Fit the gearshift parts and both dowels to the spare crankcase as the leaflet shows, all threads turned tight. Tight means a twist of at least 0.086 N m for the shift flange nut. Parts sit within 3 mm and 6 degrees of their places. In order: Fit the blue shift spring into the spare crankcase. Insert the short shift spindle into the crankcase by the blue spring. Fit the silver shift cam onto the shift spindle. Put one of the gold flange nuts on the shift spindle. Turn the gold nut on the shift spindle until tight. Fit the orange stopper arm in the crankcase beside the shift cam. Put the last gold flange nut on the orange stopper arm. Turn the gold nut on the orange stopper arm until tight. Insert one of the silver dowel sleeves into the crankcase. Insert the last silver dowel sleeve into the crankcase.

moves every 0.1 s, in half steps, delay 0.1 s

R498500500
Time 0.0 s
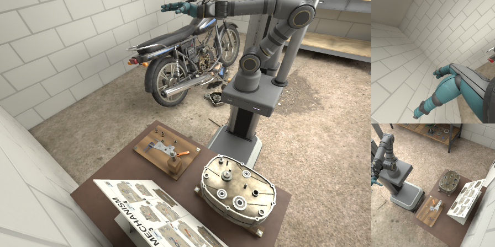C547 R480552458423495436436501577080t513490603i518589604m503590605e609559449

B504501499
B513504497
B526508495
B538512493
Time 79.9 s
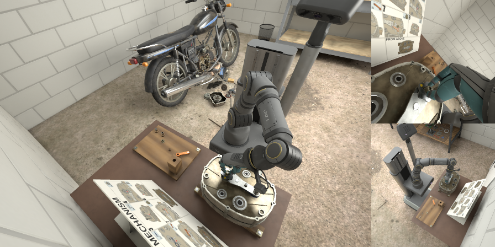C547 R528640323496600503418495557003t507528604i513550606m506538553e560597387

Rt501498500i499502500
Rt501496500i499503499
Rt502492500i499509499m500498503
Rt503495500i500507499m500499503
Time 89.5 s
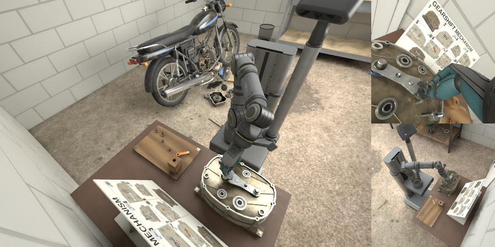C547 R528640324496600498416496446001t513530604i514550605m506537553e554595420

R499500496500616500500
R499500496500616500500
R498500498500606500500
R498500500500588500500t504514495i502487495m500501499
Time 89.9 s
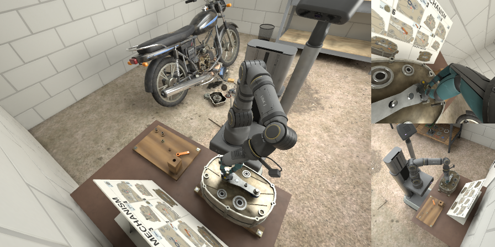C547 R528640323495600501401495516001t512530604i514550605m506537553e558594400

R496498499500560500500t502506498i500494498
R496498499500532500500t500499500i499500500m500499500
Rt500499500i499501500m500499501
Rt500499500i500502500
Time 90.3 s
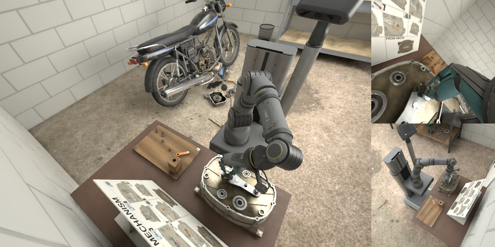C547 R528640323496600503418494556003t511528604i513551605m506537553e559597387

R498500500t501499500i501502500
Rt501497500i501504500
Rt501493500i499505500m500500504
Rt501494500m500500505
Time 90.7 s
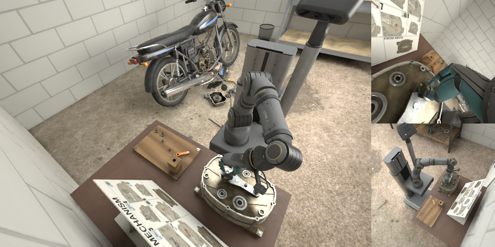C547 R528640323496600503418495557009t512524605i514555605m506537554e559597387

Rt501496500i499503500m500499506
Rt500499500m500500502
R498498500500486500500m500500502
R498494502500462500500m500500502
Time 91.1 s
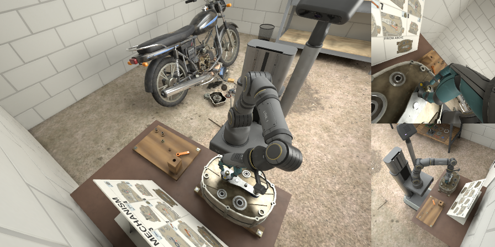C547 R528640323496600503417495555014t513521605i513558605m506536559e559597388

R500494502498428500500
R500494502498398498500m500500502
R500498502498380500500
R499498504500372500500
